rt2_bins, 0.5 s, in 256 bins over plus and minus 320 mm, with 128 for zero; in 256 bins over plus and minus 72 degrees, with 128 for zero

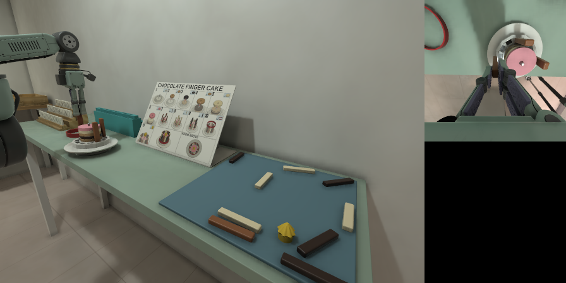R 628 300 156, 0 0 -100, -24 -97 0, 11. Base. Camera 82 -474 295, 89 33 -32, 35 -94 2

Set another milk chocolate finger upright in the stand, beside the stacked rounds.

0 128 123 126 128 128 128 237 128 128 128
